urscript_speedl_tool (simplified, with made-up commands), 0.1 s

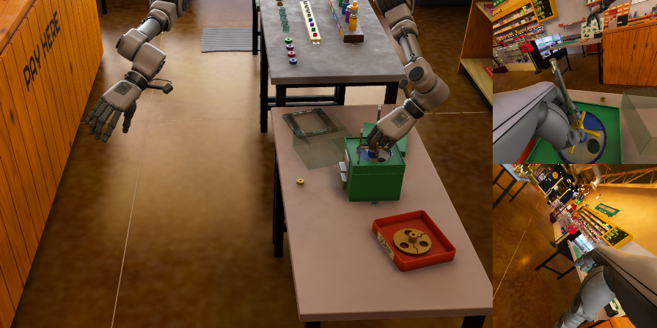R -359 895 1399, -36 90 -24, -35 -37 -86, 96, tips 15 -12 123, 26 105 124, 5 106 125, -16 106 122, -40 102 103. L 370 1016 1525, -28 92 27, 76 4 65, 14, tips 15 -30 124, 22 -59 125, 5 -59 125, -12 -43 55, -28 -40 51. Base. Camera 1179, 0 58 81, 100 1 0

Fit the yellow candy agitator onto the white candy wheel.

right: speedl(in_tool([0.000, 0.000, 0.000, 0.00, 0.00, 0.00]), a=5)
right: rq_move(0)
right: set_thumb([0.000, 0.000, 0.000])
right: set_index([0.000, 0.000, 0.000])
right: set_middle([0.000, 0.000, 0.000])
right: set_ring([0.000, 0.000, 0.000])
right: set_little([0.000, 0.000, 0.000])
left: speedl(in_tool([0.000, 0.000, 0.000, 0.00, 0.00, 0.00]), a=5)
left: rq_move(216)
left: set_thumb([0.000, 0.000, 0.000])
left: set_index([0.000, 0.000, 0.000])
left: set_middle([0.000, 0.000, 0.000])
left: set_ring([0.000, 0.000, 0.000])
left: set_little([0.000, 0.000, 0.000])
set_base([0.000, 0.000, 0.00])
